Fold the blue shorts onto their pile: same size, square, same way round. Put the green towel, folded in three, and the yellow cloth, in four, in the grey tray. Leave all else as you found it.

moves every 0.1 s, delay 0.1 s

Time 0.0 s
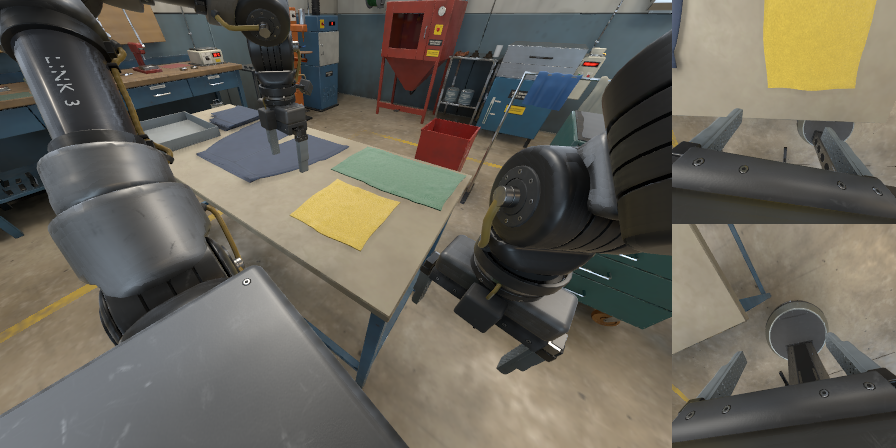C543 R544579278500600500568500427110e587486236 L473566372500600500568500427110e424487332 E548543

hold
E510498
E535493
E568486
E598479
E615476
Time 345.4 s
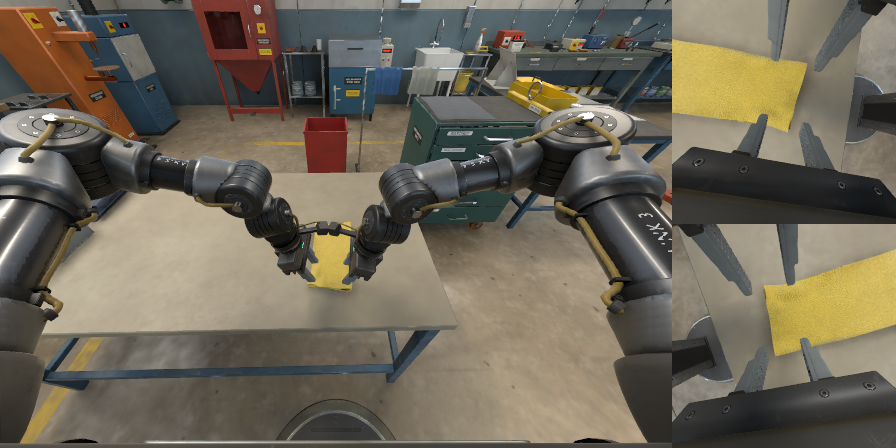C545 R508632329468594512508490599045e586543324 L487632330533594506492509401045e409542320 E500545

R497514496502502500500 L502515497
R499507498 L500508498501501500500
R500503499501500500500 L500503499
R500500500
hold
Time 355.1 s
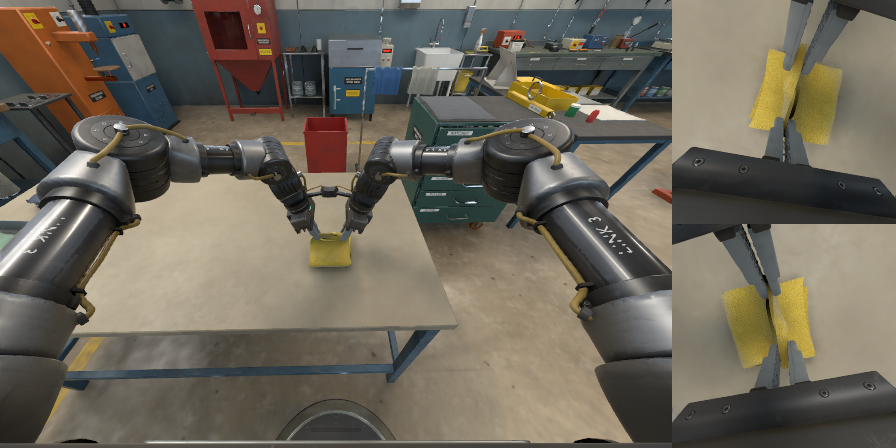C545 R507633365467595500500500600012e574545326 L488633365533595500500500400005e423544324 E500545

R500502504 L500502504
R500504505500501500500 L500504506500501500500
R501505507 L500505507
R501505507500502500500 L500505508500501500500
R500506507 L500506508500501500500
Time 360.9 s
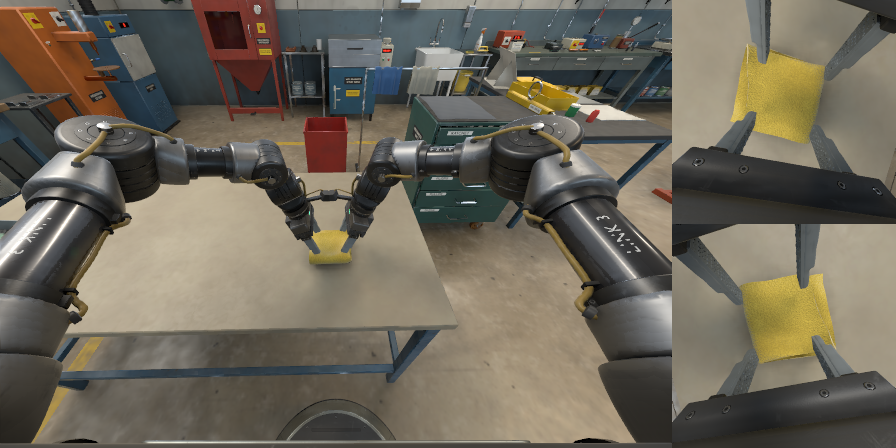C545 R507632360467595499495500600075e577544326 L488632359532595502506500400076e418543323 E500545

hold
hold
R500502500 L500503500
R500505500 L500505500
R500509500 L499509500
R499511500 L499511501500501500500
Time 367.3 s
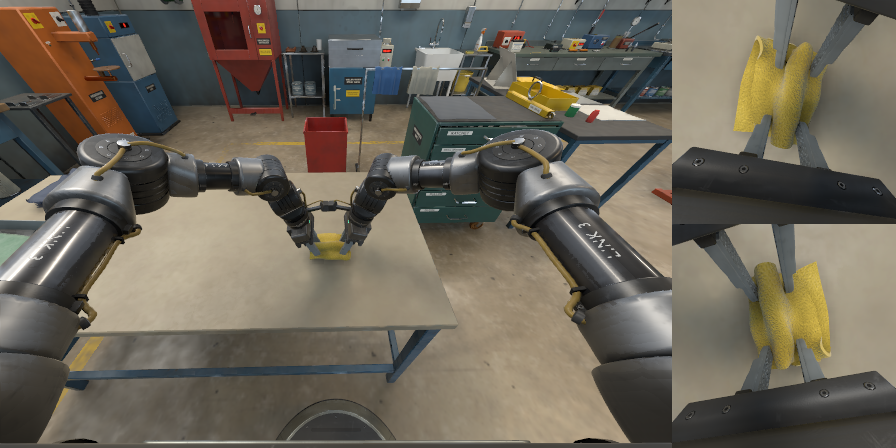C545 R507641360467594498495500600034e575549326 L487642360532595502505501400036e420550324 E500545

hold
R501502500500500500496 L500502500500500500496
hold
R501502500500501500496 L500502499500500500496
hold
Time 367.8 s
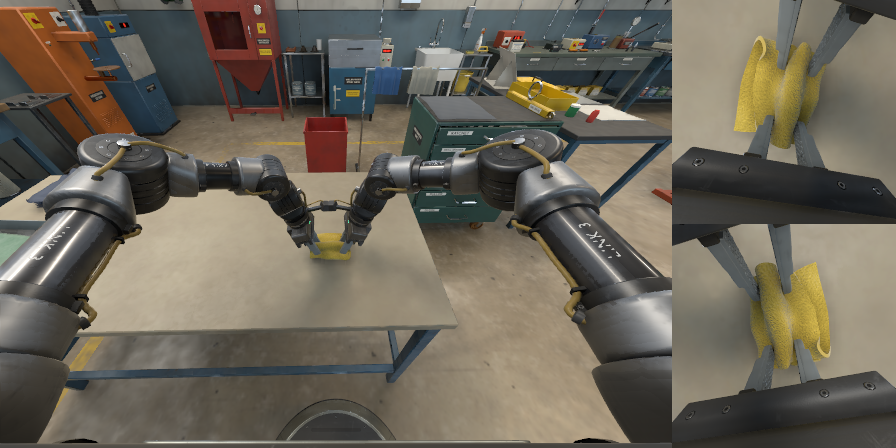C545 R507641360467594499495500600026e575549326 L487642360533594502505500400028e419550324 E500545

R501502500500500499496 L499502500499500500496
hold
R501503501499500500496 L500502500500500501496
hold
R501502500500500499496 L500502500500500501496
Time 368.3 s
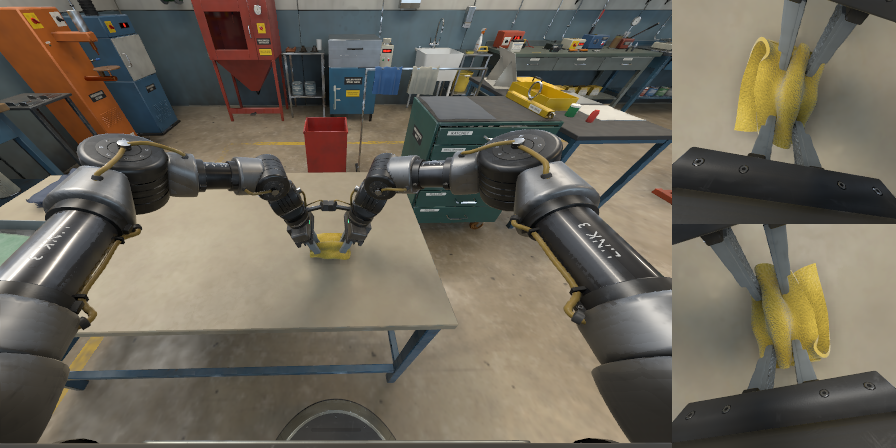C545 R506641361467594498495500600023e575550326 L487641360533595502505500400024e420550324 E500545

R501502500500500499500
R501503500500500499496 L499503500500500500496
hold
R501502500500500500505 L500502499500500500505
hold
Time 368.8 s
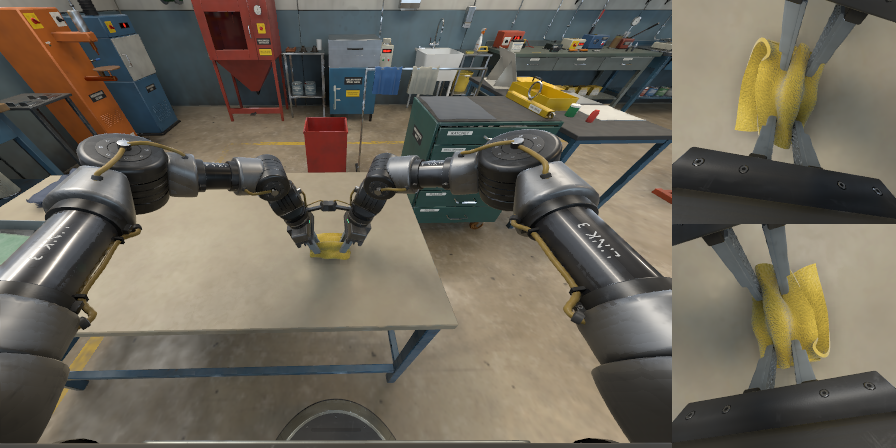C545 R506641360467594499495500600021e575549327 L487641360533594502505501400022e419550324 E500545

hold
L499503500
L499502500
R501499501 L499499500
R501495501 L499495500
R501490500500501499505 L499490500
R501486499 L500485499499500500505
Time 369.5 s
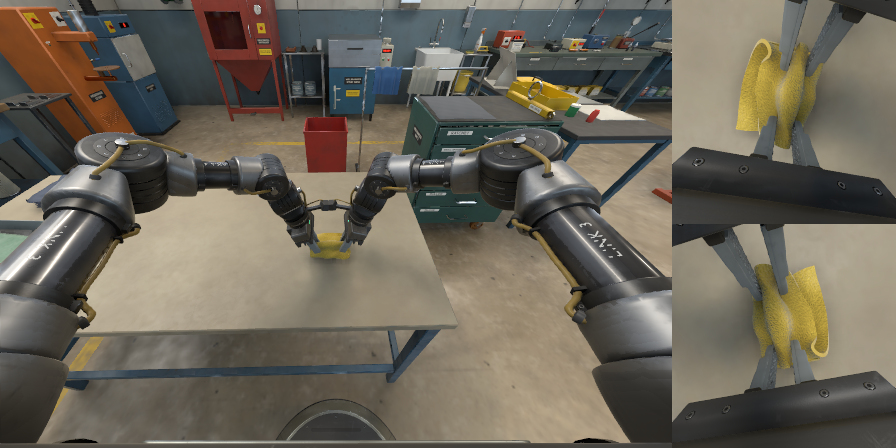C545 R506640360467594499495500600020e575549326 L487641359533594502505501400021e419550323 E500545

R501483498 L500482498e500485499
R501482497500500500505 L500482497500501500500
R501481497 L500482496
R501483496 L500483497
R501486497 L500486497
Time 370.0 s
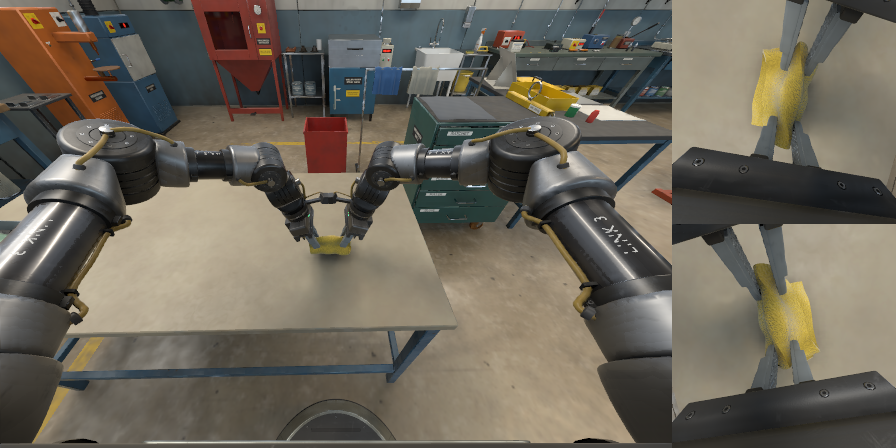C545 R507632359467595499496500600018e577543325 L487632358533594502504500400021e417543322 E500545

R501490498 L500490498
R501495498 L500495499
hold
hold
hold
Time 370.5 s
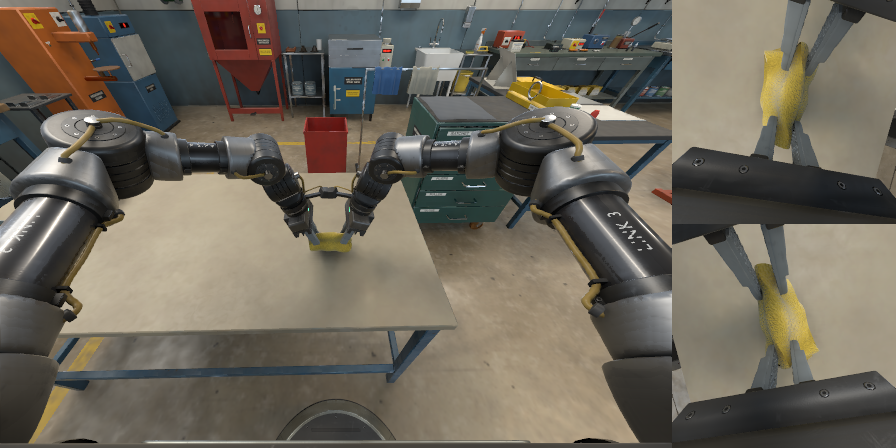C545 R507629358467595499496500600018e578541325 L488629358533594501504500400021e417541322 E500545

hold
hold
R502495495 L501495495
R503490490500501500500 L502490489500501501500
R504483483 L503483482
R505478477 L504478477
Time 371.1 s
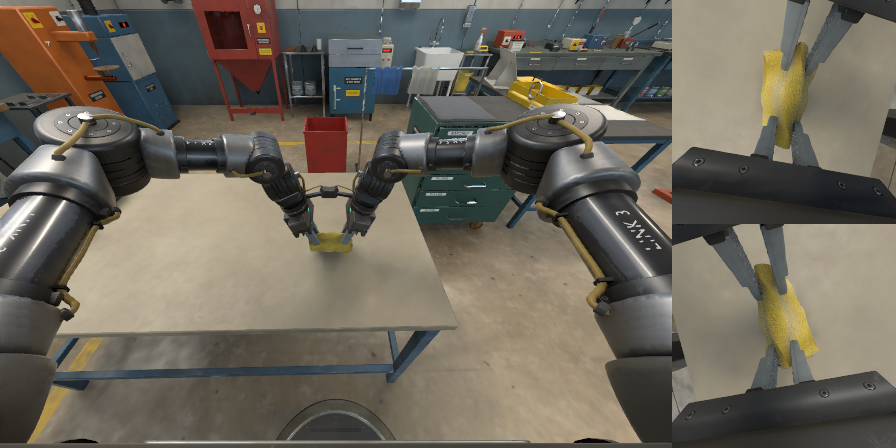C545 R508625355467595500497499600018e581539324 L489625354532595501503500400021e416539321 E500545

R506476474 L505476475
R506478473 L505478474500501500500
R505482471499501500500 L504482472e494485495
R505486468e513487494 L504486469499501500500e494487495
R505488467 L504487467499501500500e496489496
